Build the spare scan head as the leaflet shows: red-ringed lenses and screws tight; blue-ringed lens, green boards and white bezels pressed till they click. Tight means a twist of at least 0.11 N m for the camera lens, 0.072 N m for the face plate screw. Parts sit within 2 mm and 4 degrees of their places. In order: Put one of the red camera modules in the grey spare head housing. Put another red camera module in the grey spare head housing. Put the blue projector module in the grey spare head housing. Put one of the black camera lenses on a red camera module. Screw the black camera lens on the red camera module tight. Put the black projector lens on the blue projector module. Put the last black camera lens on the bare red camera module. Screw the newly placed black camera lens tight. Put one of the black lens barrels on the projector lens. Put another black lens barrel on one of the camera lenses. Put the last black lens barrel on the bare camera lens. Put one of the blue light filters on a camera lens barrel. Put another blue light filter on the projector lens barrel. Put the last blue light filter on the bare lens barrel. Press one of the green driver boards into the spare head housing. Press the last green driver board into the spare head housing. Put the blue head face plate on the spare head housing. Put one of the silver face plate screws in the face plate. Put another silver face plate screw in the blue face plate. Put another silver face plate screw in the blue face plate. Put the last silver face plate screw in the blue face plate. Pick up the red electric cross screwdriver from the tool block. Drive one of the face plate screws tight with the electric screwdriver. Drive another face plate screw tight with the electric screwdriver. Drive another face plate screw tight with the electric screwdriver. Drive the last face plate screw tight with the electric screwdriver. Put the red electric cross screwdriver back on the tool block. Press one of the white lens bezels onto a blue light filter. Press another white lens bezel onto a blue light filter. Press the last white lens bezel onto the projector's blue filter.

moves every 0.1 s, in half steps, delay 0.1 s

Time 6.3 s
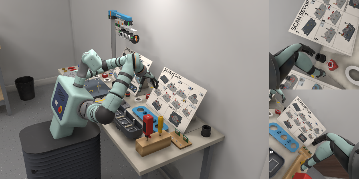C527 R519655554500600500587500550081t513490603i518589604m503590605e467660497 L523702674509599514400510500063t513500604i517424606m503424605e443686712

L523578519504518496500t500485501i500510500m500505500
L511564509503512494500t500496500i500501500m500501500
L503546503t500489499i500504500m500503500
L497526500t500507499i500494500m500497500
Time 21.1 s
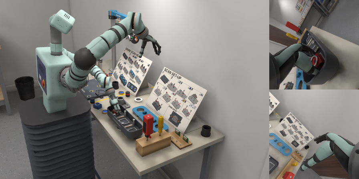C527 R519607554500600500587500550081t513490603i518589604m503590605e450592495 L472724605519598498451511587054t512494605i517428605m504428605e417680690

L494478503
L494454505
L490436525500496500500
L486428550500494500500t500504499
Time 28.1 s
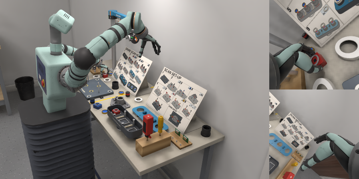C527 R519607554500600500587500550081t513490603i518589604m503590605e450592495 L436732772500600500419500441036t512485604i518436605m503435605e360658724

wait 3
L499494499
L499474499
L499450496
L500428479500502500500
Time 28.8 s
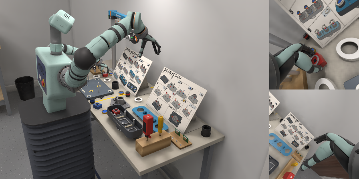C527 R519607555500600500587500550081t513490603i518589604m503590605e450592495 L436729772500600500419500441036t512485605i517436605m503436605e359656725

L503418456499506499500
L506428432499508499500
L507446413500508500500
L509458403500508500500
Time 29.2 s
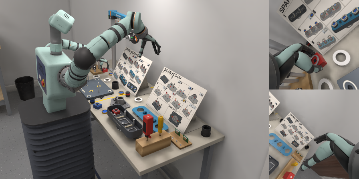C527 R518607554500600500587500550081t513490603i518589604m503590605e450592495 L437714761500600501417501445036t512485605i517436605m503436605e353646725

L510462401497508500500
L510460401497508500500e490470498
L509458400499508501500
L507456401499508501500
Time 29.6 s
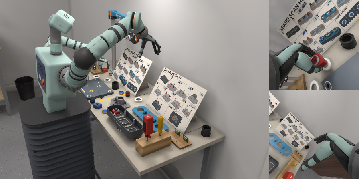C527 R519607554500600500587500550081t513490603i518589604m503590605e450592495 L439705740500600501414501450036t512485605i517436605m503436605e349639725

L509458403497508500500
L508464411497508500500
L508470422500508500500
L504478439500508500500
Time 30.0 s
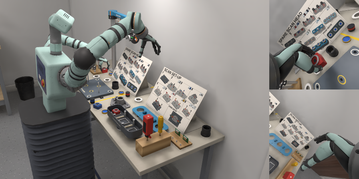C527 R519607554500600500587500550081t513490603i518589604m503590605e450592495 L442698720500600500411500455036t512485605i517436605m503436605e349636725

L503484459497506500500
L500490479497504500500
hold
hold
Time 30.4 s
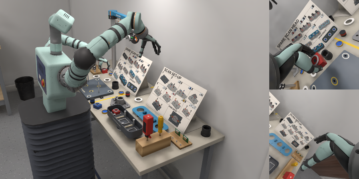C527 R519607554500600500587500550081t513490603i518589604m503590605e450592495 L442695712500600500409500458036t512485605i517436605m503436605e351637725

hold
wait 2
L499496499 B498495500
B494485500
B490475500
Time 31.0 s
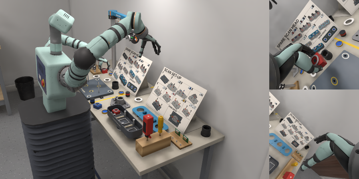C527 R519607554500600500587500550081t513490603i518589604m503590605e450592494 L442696712500600499409500458036t512485605i517436605m503436605e351636724

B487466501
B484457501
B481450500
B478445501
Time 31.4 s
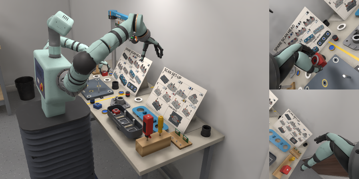C527 R521607539500600500587500550081t513490603i518589604m503590605e453592478 L445695696500600500409500458036t512485605i517436605m503436605e354636709

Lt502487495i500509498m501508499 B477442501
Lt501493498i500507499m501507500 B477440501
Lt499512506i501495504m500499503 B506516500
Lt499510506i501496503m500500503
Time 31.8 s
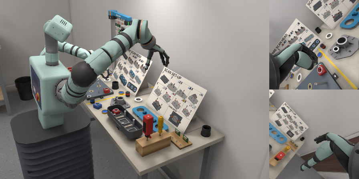C527 R525607511500600500586500550081t513490603i518589604m503590605e457592452 L448695669500600500409500458000t514460598i517453602m504449602e357636681

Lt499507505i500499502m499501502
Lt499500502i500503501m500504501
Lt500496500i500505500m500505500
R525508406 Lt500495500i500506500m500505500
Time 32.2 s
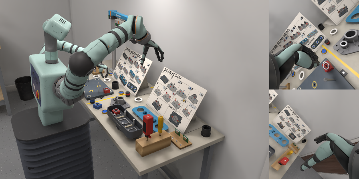C527 R520606534501600496586501550081t513490603i518589604m503590605e454588467 L445699689501600496410499457006t513469605i518451606m503450605e354636693

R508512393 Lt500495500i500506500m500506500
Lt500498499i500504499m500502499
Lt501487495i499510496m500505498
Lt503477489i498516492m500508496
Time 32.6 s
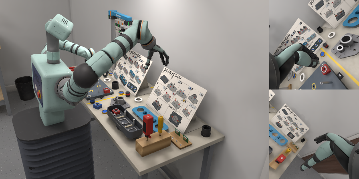C527 R525608516500600503586499550081t513490603i518589604m503590605e456594462 L447692675501600502409501458000t512465605i518456606m504456605e356636693

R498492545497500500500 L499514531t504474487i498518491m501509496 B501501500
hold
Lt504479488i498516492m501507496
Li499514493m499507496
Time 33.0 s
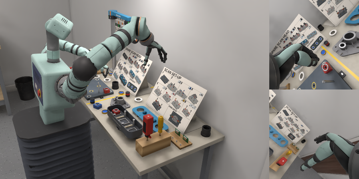C527 R524607526500600500586500550081t513490603i518589604m503590605e456592463 L447696682500600499409500458000t512459603i518459605m505458605e356637693

L498490489t503481488
L497498503500504500500t503483489i501512494m499505497
L498502510500516500500t503500497i503500500m500495501
L498504510500530500500t502525502i505479504m500477503
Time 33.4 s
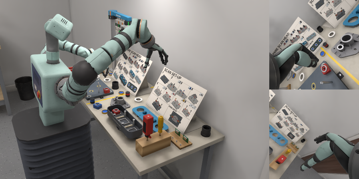C527 R524607521500600501586499550081t513490603i518589604m503590605e456593463 L447694679500600500409500459000t508459602i514460604m502458605e356636693

R499496501 L498504507500544500500t502540501i505463503m500468502
L497502506500554500500i503468502
L498504507500556500500t501522500i501480499m501484499
L500510511499558499500i500493498
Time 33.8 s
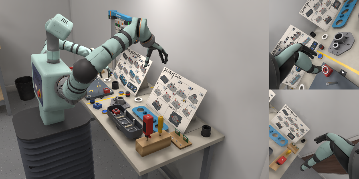C527 R524607523500600501586500550081t513490603i518589604m503590605e456593463 L447696681500600500401500490049t510491604i519429608m501430607e353634692

L499514514499558499500t502502500m501497499
L501516516501558499500t501500500i499500499
L499518514501560499500t501499500m501500499
L498518513500560500500
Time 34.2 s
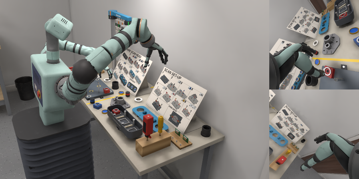C527 R524607522500600501586500550081t513490603i518589604m503590605e456593463 L448699684500600500406500533063t511499604i519423606m502423606e355638693

L498518510500558500500
L498520510501558499500t501499501i499501499m501501500
L500524511501558499500
L500528511501556501500
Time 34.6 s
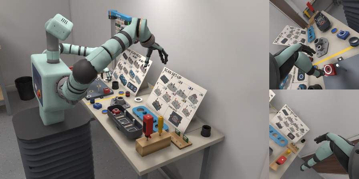C527 R524607522500600501586500550081t513490603i518589604m503590605e456593463 L447704687501600499430501572062t512498604i518424606m503423605e362647694

L498530507501550501500
L500530503501540501500
L499532501503522500500
L499526499
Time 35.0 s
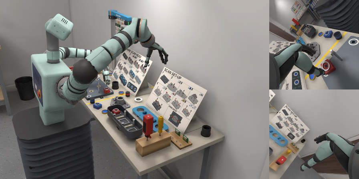C527 R524607523500600501586500550081t513490603i518589604m503590605e456593463 L448711689500600499462501592060t513497605i518425605m504424606e373655693

L497512497
L497502500500500500500
L497498500
hold
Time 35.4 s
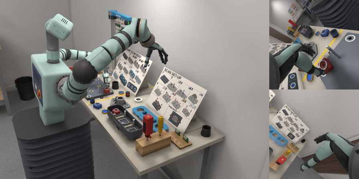C527 R524607522500600501586500550081t513490603i518589604m503590605e456593463 L447715689501600499465501594060t513497605i518425605m504424606e374657693

L500502500
L500520503501498501500
L498534504
L498540504
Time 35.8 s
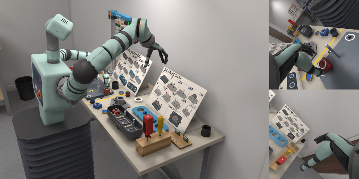C527 R524607522500600501586500550081t513490603i518589604m503590605e456593463 L448718689500600500464500593060t513497605i518425605m504424606e374658692

L499538501
L497528500
L499516499
L499504499
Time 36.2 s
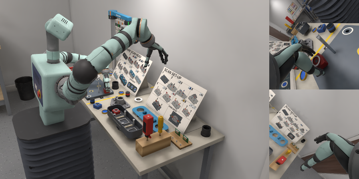C527 R524607523500600501586500550081t513490603i518589604m503590605e456593463 L448726690500600500464500593060t513497605i518425605m504424606e376663691

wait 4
L497496500
hold
hold
Li500502500m500501500
Lt500496500i500505500m500505500
Li500506500
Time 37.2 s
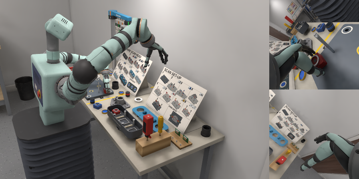C527 R524607522500600501586500550081t513490603i518589604m503590605e456593463 L448727690500600500464500593060t513497605i518425605m504424606e376664691

Li500505500m500505500
Lt500496500i500505500m500505500
Li500505500m500505500
Lt500496500i500505500m500505500
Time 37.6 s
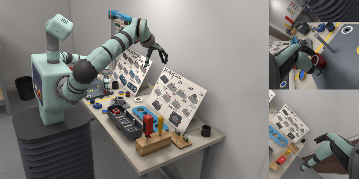C527 R524607522500600501586500550081t513490603i518589604m503590605e456593463 L448727690500600500464500593050t513493605i518431605m504430606e376664691

Lt500496500i500505500m500506500
Lt500496500i500505500m500506500
Lt500496500i500505500m500506500
Lt500498500i500501500m500501500
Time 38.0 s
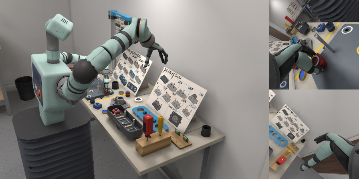C527 R524607522500600501586500550081t513490603i518589604m503590605e456593463 L448727690500600500464500593040t513489605i518437605m504437606e376664691

Lt501487498i500506498m500503498
Lt501477495i500513497m500506497
Lt502472493i500516496m500509497
Li499517496
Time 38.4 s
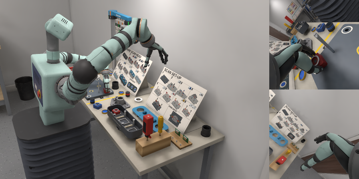C527 R524607523500600501586500550081t513490603i518589604m503590605e456593463 L448727690500600500464500593037t513487604i518438605m504437605e376664691

Lt502473493i499519495m500512497
hold
hold
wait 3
L497482500
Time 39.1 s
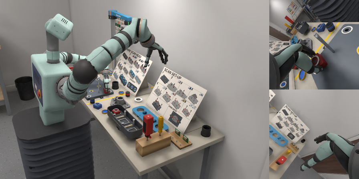C527 R524607522500600501586500550081t513490603i518589604m503590605e456593463 L448727690500600500464500593036t513487605i517439605m504438605e376664691

L499460499
L497446497500482500500
L497440494500458500500e457456512
L496438490500446500500e449446512
